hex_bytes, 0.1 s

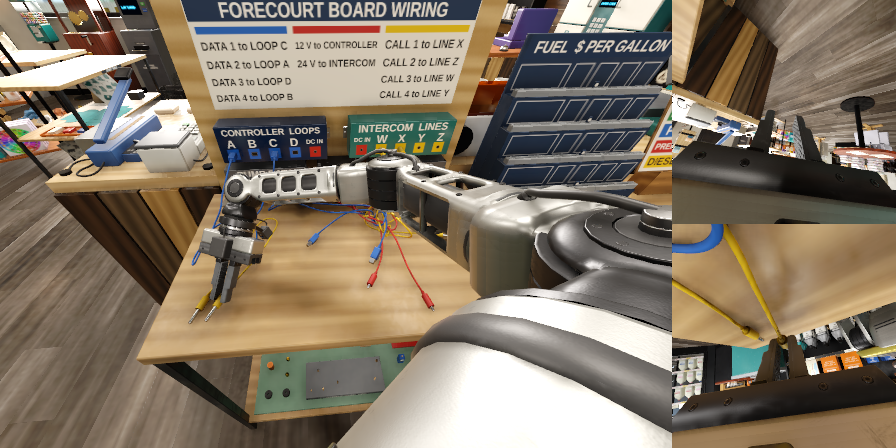R -225 429 257, -21 69 -69, 96 0 -29, 12. L -512 230 17, -41 76 50, -77 0 -64, 27. Base. Head -40 43. Camera 472, 0 68 73, 100 0 0

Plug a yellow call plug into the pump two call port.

7D58AC76388481A878FED800800800800800800C1C800800800800800
